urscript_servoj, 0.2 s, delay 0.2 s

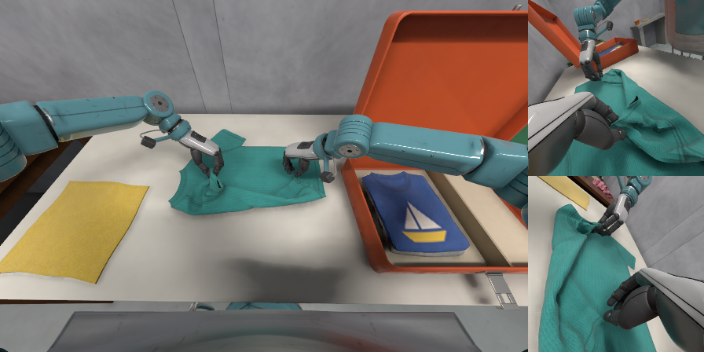R joints 85 44 -90 110 61 -49 22, 508 -93 47, 2 0 -100, 63 78 1, 8, tips 15 35 125, 21 58 126, 4 58 126. L joints 99 39 -108 77 134 -62 -59, 502 168 45, -30 0 -95, -8 100 3, 0, tips 17 -44 123, 21 -58 126, 4 -51 123. Torso joints 227. Base. Head 0 54. Camera 175 0 490, 58 0 -81, 0 -100 0
servoj([1.4856, 0.7603, -1.5637, 1.9261, 1.0623, -0.8506, 0.3887]) # right
rq_move(233) # right
set_thumb([0.015, 0.035, 0.125]) # right
set_index([0.021, 0.058, 0.126]) # right
set_middle([0.004, 0.058, 0.126]) # right
servoj([1.7212, 0.6815, -1.8895, 1.3382, 2.3473, -1.0903, -1.0357]) # left
rq_move(255) # left
set_thumb([0.017, -0.044, 0.123]) # left
set_index([0.021, -0.058, 0.126]) # left
set_middle([0.004, -0.051, 0.123]) # left
set_torso([0.227])
set_base([0.000, 0.000, 0.0000])
set_head([0.0013, 0.9508])

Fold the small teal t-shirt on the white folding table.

servoj([1.4644, 0.7712, -1.5518, 1.9776, 0.9803, -0.8940, 0.5124]) # right
rq_move(207) # right
set_thumb([0.015, 0.030, 0.125]) # right
set_index([0.021, 0.063, 0.126]) # right
set_middle([0.004, 0.063, 0.125]) # right
set_thumb([0.022, -0.080, 0.101]) # left
set_index([0.019, -0.029, 0.111]) # left
set_middle([0.005, -0.042, 0.118]) # left
set_head([-0.0010, 0.9500])
